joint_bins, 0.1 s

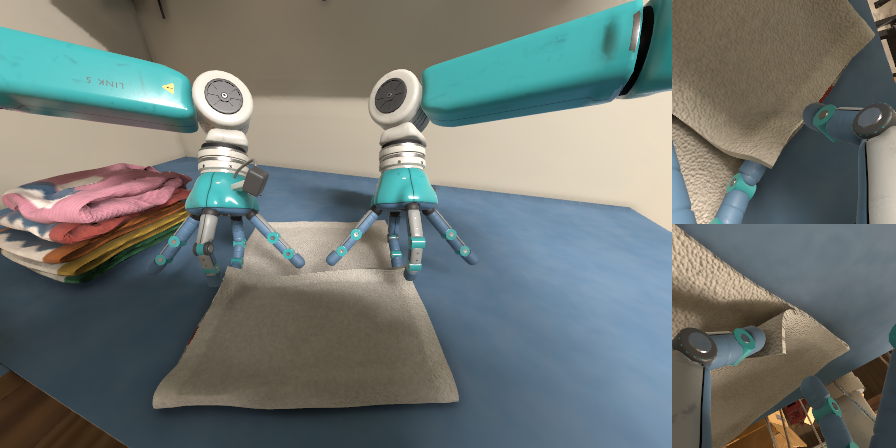R joints 79 18 -82 63 110 -96 -128, 399 -58 48, -54 -6 -84, -84 -10 54, 37, tips 0 -25 123, 93 0 111, 0 25 123, -95 0 110. L joints 68 44 -76 90 -73 91 -115, 367 175 46, -53 -7 -84, -84 -11 54, 37, tips 0 25 123, 96 0 109, 0 -25 123, -90 0 114. Torso joints 437. Base. Head 6 31. Camera 166 9 253, 85 9 -52, 10 -99 0

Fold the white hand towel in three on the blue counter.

130 129 129 129 127 128 129 75 128 128 128 128 128 128 128 128 128 128 128 128 130 129 129 129 127 129 129 74 128 128 128 128 128 128 128 128 128 128 128 128 128 128 128 128 128 128
